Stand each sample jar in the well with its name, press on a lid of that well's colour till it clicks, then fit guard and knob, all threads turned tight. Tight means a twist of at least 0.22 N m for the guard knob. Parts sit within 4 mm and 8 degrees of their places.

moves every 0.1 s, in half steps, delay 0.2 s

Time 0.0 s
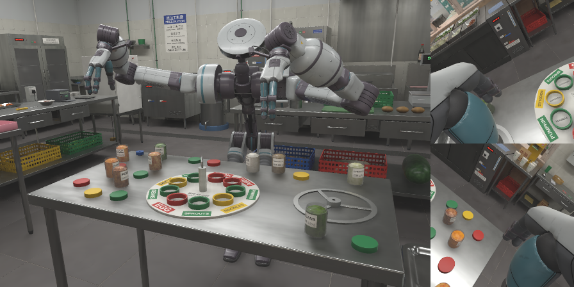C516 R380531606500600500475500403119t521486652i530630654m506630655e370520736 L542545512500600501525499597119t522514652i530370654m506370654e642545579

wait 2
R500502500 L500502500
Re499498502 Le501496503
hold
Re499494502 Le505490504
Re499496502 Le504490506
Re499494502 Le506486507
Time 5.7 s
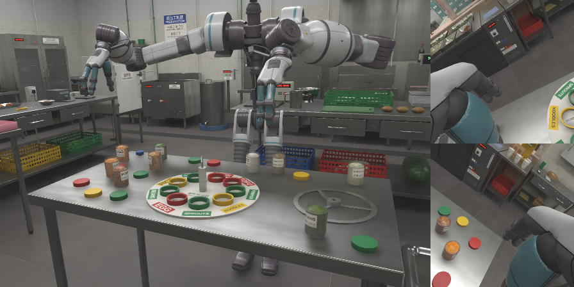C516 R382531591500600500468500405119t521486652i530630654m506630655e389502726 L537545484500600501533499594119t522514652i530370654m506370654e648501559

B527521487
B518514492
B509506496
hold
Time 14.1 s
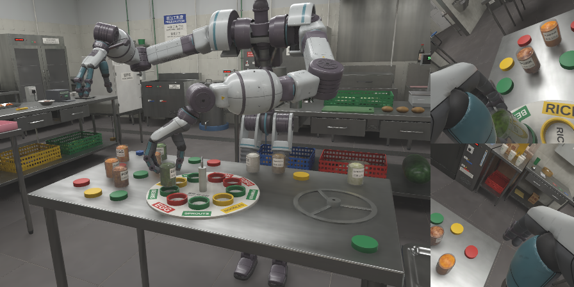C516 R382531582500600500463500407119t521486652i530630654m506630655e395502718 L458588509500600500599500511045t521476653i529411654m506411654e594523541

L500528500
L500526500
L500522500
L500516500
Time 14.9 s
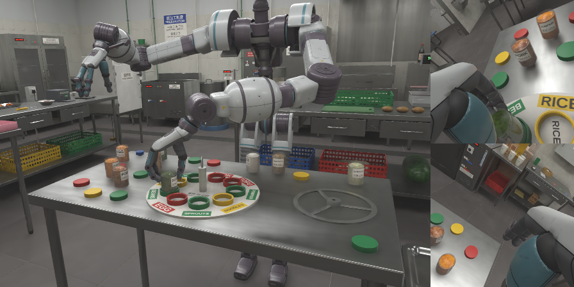C516 R382531582500600500463500407119t521486652i530630654m506630655e395502718 L459595509500600500599500511045t521476653i529411654m506411654e593527543

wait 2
Lt502472494i500518496m501510497
Lt501491499i500506499m500503499
Lt500501500i500499500m500499500
hold
Li500499500m500499500
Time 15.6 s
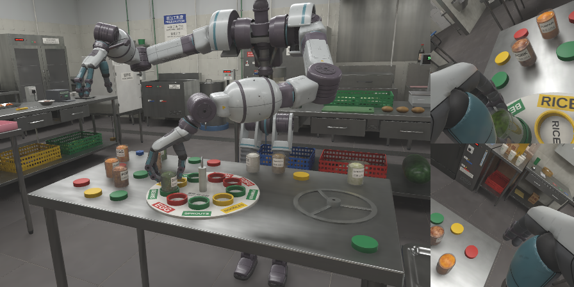C516 R382531582500600500463500407119t521486652i530630654m506630655e395503718 L459596509500600500599500511046t521477653i530410655m506410654e593527543

L501502498t501500500
L501496498t500502500i500497500m500497500
L502490501t500506500i500493500m500493500
L502478501t500509500i500489500m500490500
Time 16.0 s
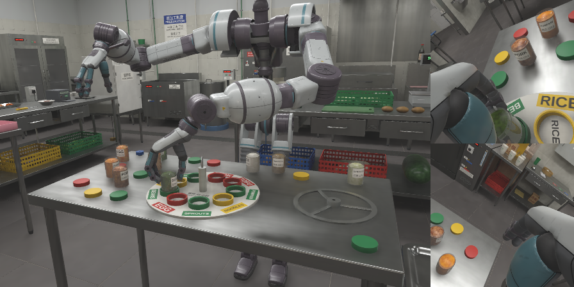C516 R382531582500600500463500407119t521486652i530630654m506630655e395502718 L459596509500600500599500511050t521479653i530408655m506408654e593527543

L504462502t500509500i500489500m500490500e507476488
L508440506t500509500i500490500m500490500
L517422512m500493500
L531416524501496498500
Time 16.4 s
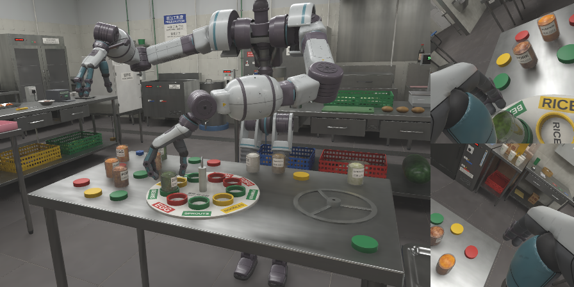C516 R382531582500600500463500407119t521486652i530630654m506630655e395502718 L459590509500600500599500511070t521487653i530397655m505398654e595523541

L545418532501494498500
L561442546502494501500e575478488
L575472554502494501500e588490498
L587498561503492499500e595504508
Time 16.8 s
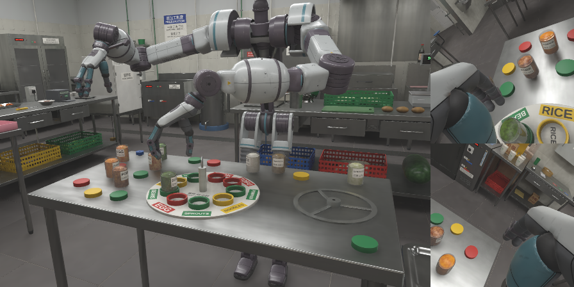C516 R382531582500600500463500407119t521486652i530630654m506630655e395502718 L467573514500600499599500514079t521492653i530392655m505392654e607517538

L590510565503490499500e597510513
L593520568503490499500e596514519
L593518568501492498500e595512523
L592514565501492498500e593508527
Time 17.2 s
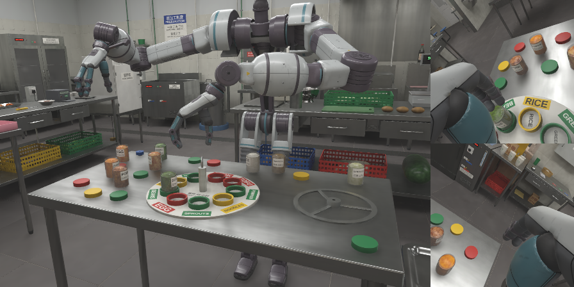C516 R382531582500600500463500407119t521486652i530630654m506630655e395503718 L485573527500600499598501521079t521492653i530392655m505392654e628519540

L593518568503490499500e591508530
L594518566503490499500
L592516565501490498500
L592518565501492498500
